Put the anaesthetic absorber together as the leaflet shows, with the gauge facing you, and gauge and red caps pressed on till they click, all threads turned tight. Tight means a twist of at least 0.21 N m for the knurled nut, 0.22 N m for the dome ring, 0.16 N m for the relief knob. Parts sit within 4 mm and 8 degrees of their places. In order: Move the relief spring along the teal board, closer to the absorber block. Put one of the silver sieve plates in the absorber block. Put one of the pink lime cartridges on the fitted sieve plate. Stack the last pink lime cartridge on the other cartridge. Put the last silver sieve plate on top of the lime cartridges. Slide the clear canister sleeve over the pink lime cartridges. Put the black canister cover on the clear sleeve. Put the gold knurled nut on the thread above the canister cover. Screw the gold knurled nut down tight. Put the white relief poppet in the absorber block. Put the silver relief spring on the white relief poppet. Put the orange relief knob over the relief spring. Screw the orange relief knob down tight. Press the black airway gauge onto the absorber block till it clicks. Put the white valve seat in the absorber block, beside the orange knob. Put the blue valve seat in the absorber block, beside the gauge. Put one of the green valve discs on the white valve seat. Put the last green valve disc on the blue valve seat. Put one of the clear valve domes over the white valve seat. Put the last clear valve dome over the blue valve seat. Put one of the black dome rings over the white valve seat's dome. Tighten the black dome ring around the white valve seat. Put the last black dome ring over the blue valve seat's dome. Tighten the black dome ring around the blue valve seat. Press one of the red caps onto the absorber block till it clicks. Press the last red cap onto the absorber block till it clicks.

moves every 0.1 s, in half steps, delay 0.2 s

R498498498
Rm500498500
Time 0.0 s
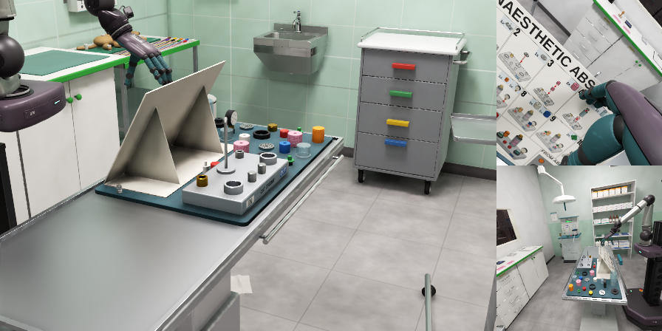C522 R434591627500600500596500474096t515488623i521606624m504606625r487607622l472604602e335491648

Ri498500500m500481499r500489501l500498501
R498500498i496500500m500456485r500458494l502476507
Ri495500500m502445462r502437467l506446496
Rm502460457r503451448l507440468
Ri498500500m502484470l505463455
Rm501496488l501490466
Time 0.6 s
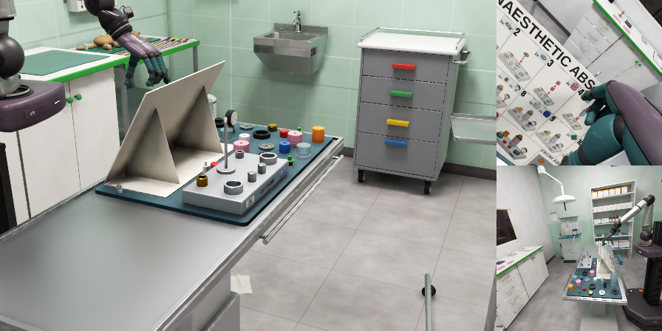C522 R434591627500600500596500474073t515488623i516604624m505547590r489542590l477549597e335491648

Rm500499494l500500486
Rt500501500i500499500m500500495r500500495l500501494
R484504485502502500500t500512501i500489501
R464510465506502499500t500515501i500487501
R438522440509504496500t500514501i500485501
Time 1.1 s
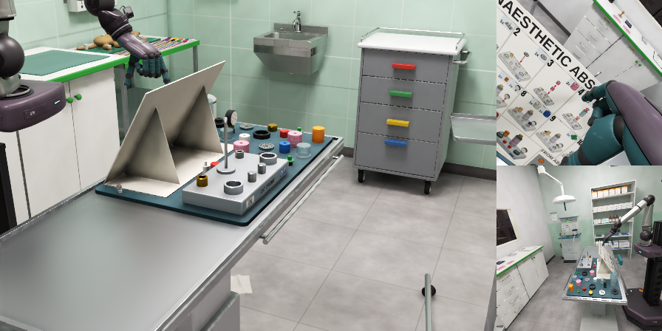C522 R434591627500600500596500474066t515492624i515601625m506544574r490540567l478539560e335491648

R421532423511506495500t500513500i500486500
R411542413509506496500t500514500i500487500
R411550411509506496500t500513500i500488500
R413558411509506496500t500511500i500488500
R418564410511506495500t500509500i500488500
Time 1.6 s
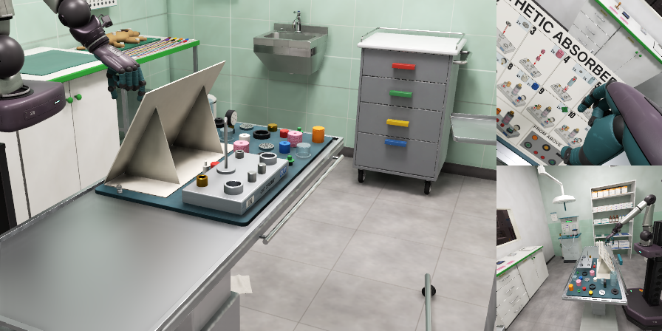C522 R417600610502600508595500469029t515516624i515576625m506544574r490540566l479539560e332490648

R431572409511504495500t500509500i500495500
R443582410513502495500t500502500i500496500
R470594419513498493500t500503500
R501604432515494493500t500503499i500495499l500500499
R534608451513492493500t501512497i501488497m500500498r500500498l500500498
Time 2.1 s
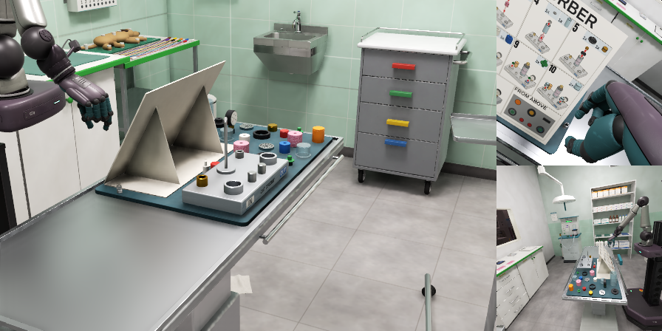C522 R405614594505598517595501467017t515524625i516567625m506544574r490540566l479539560e352493638

R560606474513490495500t500504499i500496499m500499500r500500499l501500500
R564596492509492496500t501508498i501493498m500500498r500501498l501500499
R552586503507494496500t499495502i499507502m500500501r500500501l500500501
R532564505
Rm500500502
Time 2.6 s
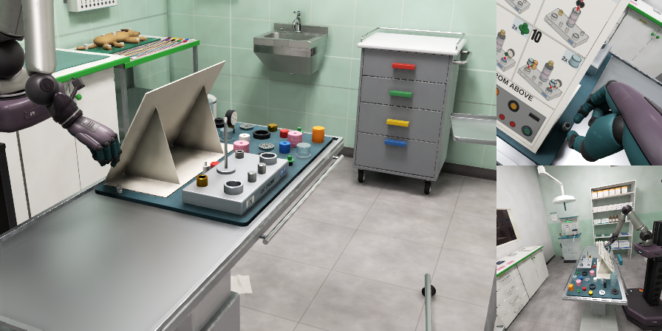C522 R416636588507596526596500473004t516533623i516560624m506543572r490540565l479539559e376509618

hold
R500502502500500500500t500499500
hold
hold
R505514495
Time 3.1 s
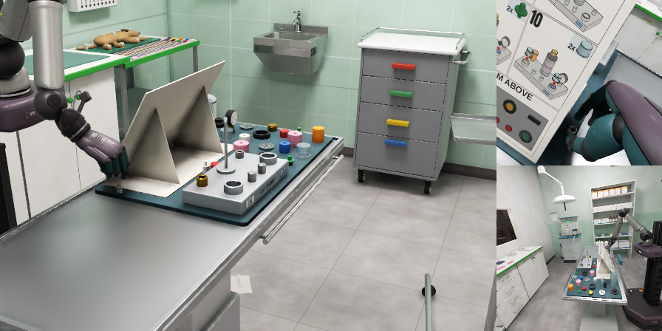C522 R418640589507596527596500474013t515527625i515566625m506543574r490540566l478539560e379512615

R508526492e526526488
R510534492
R507534494
R502532498
R498528498
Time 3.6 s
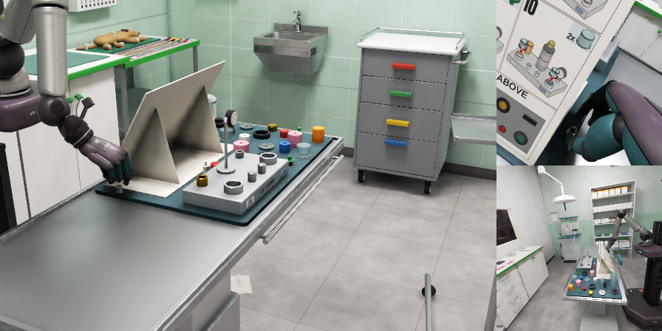C522 R419645588507596527597500474013t515527625i515566625m506543574r490540566l478539560e383516613

R498520500
R498510500
hold
hold
hold
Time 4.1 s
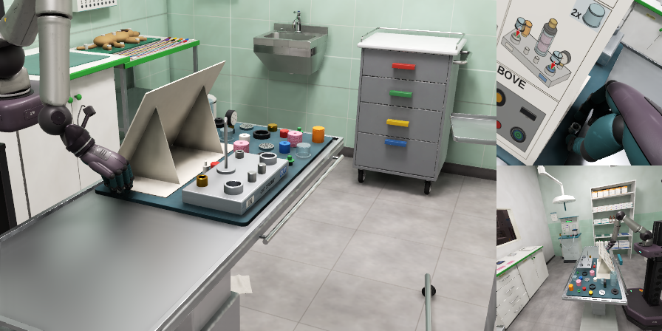C522 R419649588507596527596500474013t515527624i515566625m506543574r490540566l478539560e385520611

hold
Rt500505500i500495500
hold
Rt500506500i500494500
Rt500507500i500494500
Rt500507499i501494500
Rt500509499i501494500
Rt500507499i501495500
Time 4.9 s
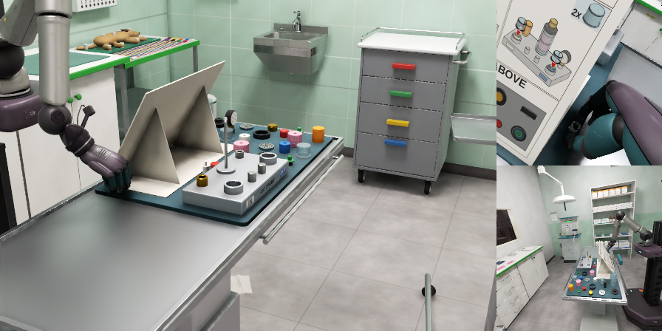C522 R419649588507596527596500474007t515529626i516558626m506543574r490540566l478539560e385519611

Rt500508498i501495498m500500499
Rt500512496i501491496m500500497r500500497l501500497
Rt501513496i501491496
Rt501514496i502490497m500500497r500500497
Ri502490497m500500497r500500497l501500497
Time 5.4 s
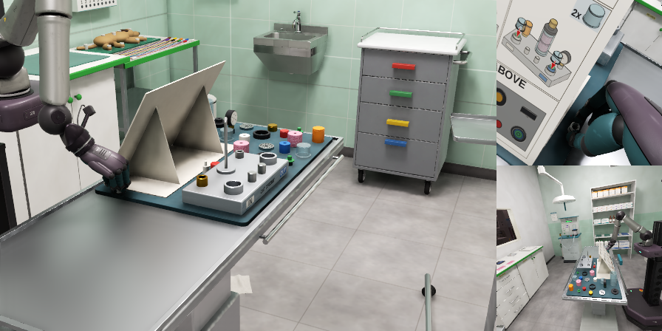C522 R419649588507596527597500474003t515532625i516556626m506543572r490540564l479539558e385519611

Rm500500497r500500497
hold
Rm500500497r500500497l500500498
hold
R500498500
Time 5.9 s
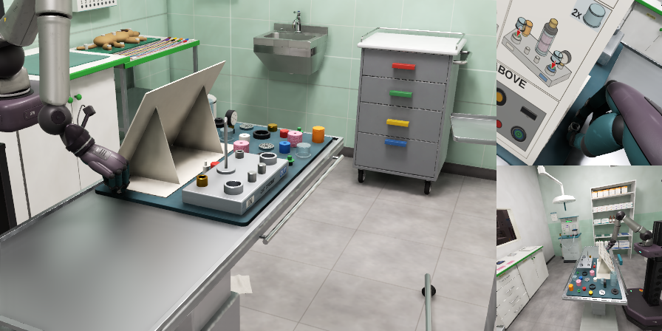C522 R419649588507596527597500474003t515532625i517556626m506544567r491539559l479539554e385519611

R500488500m500500497r499501498l500501499
R502476500500498500500
R507466494500492500500t502509498i501492498m500501498r500502499l500501499
R520464489500482500500t502507498i500494498m500501501r500502500l500501500
R546474475500472500500m500500502r500501502l500500501
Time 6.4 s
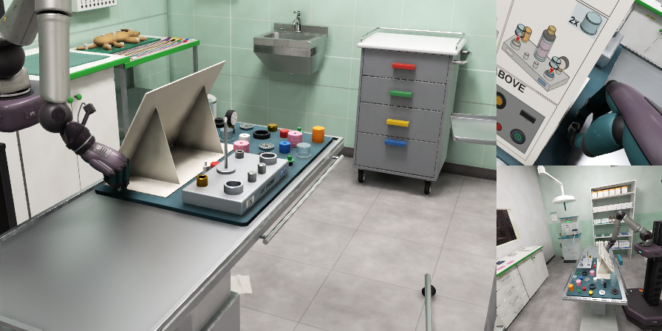C522 R420645587506596527597500476003t515533625i517557627m506544564r490541557l479540552e384517612

R568488466500464500500m500500503l500500502
R585500459500458500500r500500502
R593504457500456500500
R596504460500456500500e549568479
R593504465500458500500t501508498i502491497e547572481
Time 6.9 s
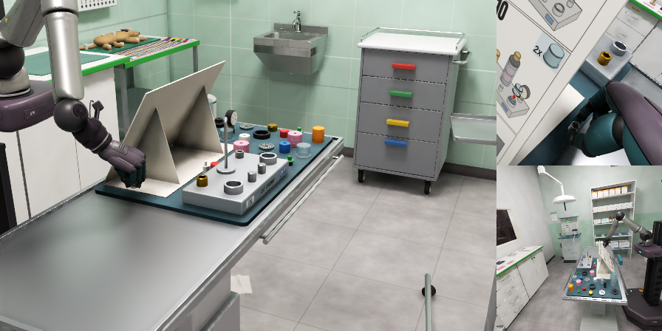C522 R436644579498596528600501504003t516533625i516557626m506544567r490542560l478541554e388523610

R574514475500464500500t501509498i502490497
R552522484500472498500t501510498m500500499r500500499l501500499
R527520492500484498500t501511497i501489496m500500498r500501498
Rt501512497m500500497l500501498
Rt501510497i501490496r499501498
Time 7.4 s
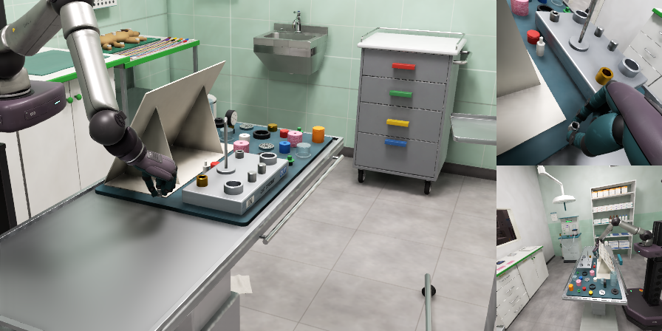C522 R449647575492596527597501525003t516533625i516556626m506545566r490542558l479541553e396536606

Rt501507498i501493498m500500499r499500499
R498500502i501494498m500500502r500499501l500499501
Ri501493498r500499502l501499502
R498500502500500498500m500499503
R498498502499500496500
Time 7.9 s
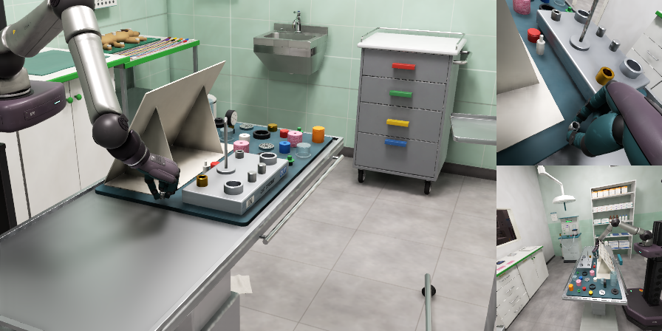C522 R449647575493596527597500525003t516533625i516557626m506544566r490542558l478541553e396537606

R497502503
R497508503499500496500
R497512503
Rt500507499r500500501l500500501
hold
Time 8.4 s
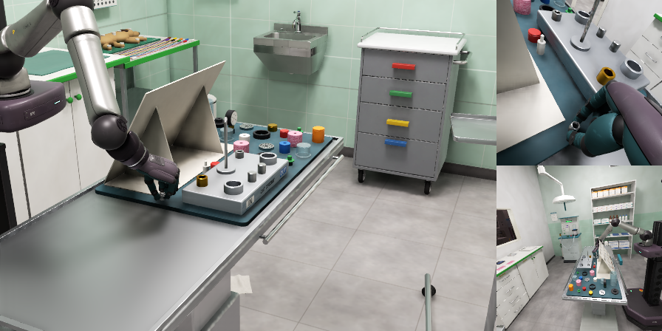C522 R449649575495596526597498526003t516533625i516557626m506544568r490542559l479541554e396537605

hold
R498502500500498500500t500503499i501496499
Rt500500499i500499500r500500499l500500499
Rt500498500i500502500
R498500500500498500500t500495500i499504500
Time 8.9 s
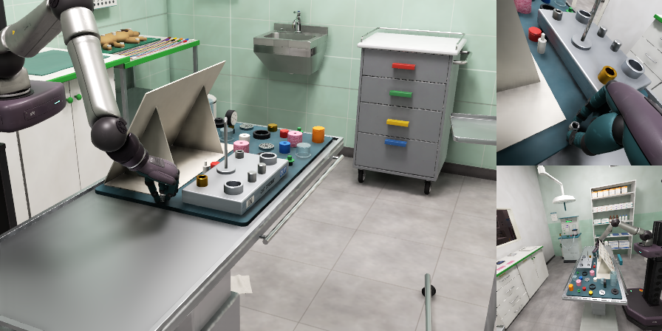C522 R449649575495596526596498526003t516533625i516558626m506544568r490542560l478541554e396538605

Rt500490500i499511499m500500502r500500502l501500501
Rt499490499r500499504l501499503
Rt499491499i500506499m500501503r500499505l501498503
Rt498494500i500501500m500500502r500499503l500498503
Rt499502500i500499500m500500502r500500502l500500502
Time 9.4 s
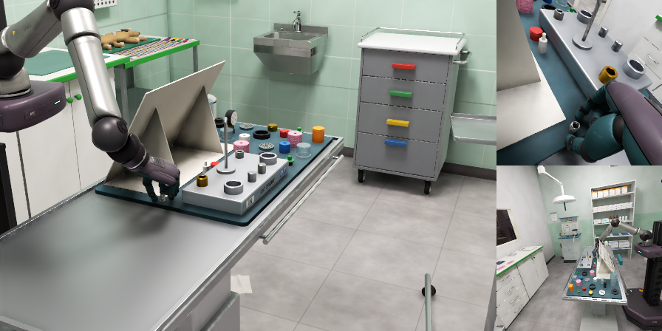C522 R449649575494596526596498527018t516523624i515568625m507544570r490541563l479539556e396538605

Rt500505500m500500502r500500502l500500502
Rm500500502
Ri500499500m500500502
R498498502t500502500
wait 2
R498498502
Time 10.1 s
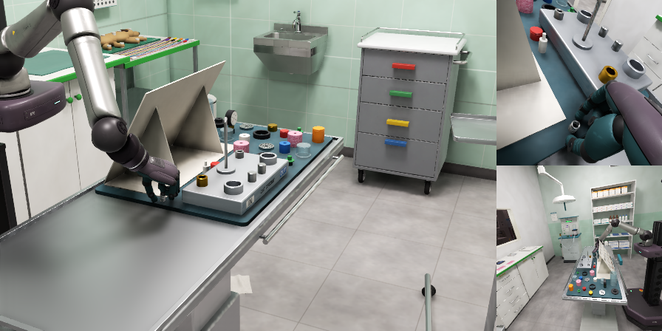C522 R449649575494596526596498527014t515527624i515567626m507544574r490540566l479539559e396538605

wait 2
R498490500
R496480501
R496466501
R496458501
R498450500
R500450500
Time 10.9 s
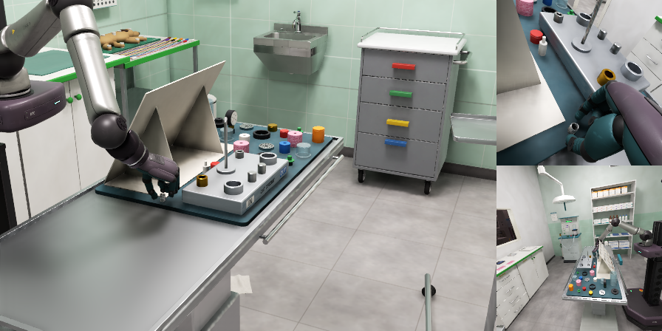C522 R448646576495596526596498527013t515527624i515567626m507544574r490540566l479539559e395535606

R500462500
hold
hold
hold
hold
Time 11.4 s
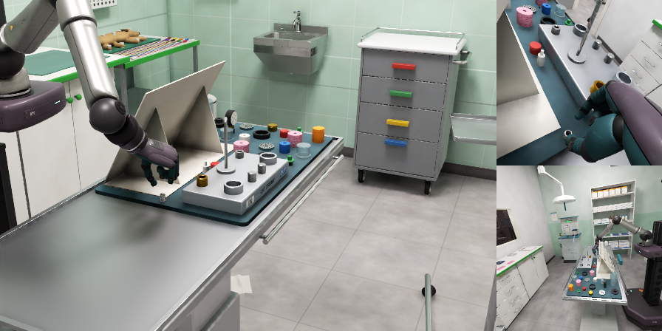C522 R449638575494596526596498527013t515527624i515567626m507544574r490540566l479539559e393531608

Rt500499500i500502500
Rt500491502i499511502
Rt500477502i499525501
Rt500467499i500532498
Rt500471497i501526496
Rt500482497
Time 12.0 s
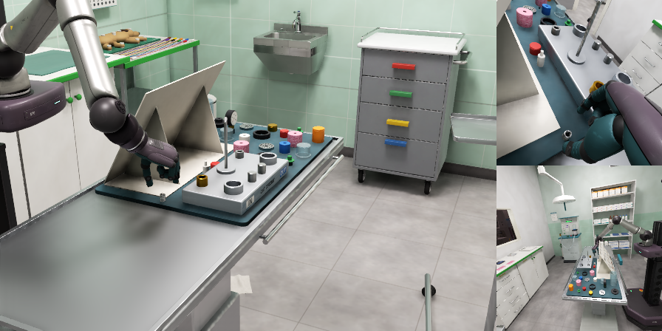C522 R449638575494596526596498527047t515506626i514592627m507544574r490540566l479539559e393531607

hold
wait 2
E498499
E482491
E453477
E419459
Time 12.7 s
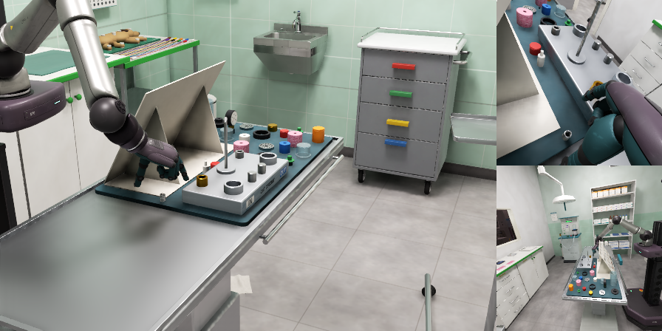C522 R449638575494596526596498527072t515488623i515606624m507544574r490540566l479539559e393531607

E391445
E377438
E379439
E397448
E430465
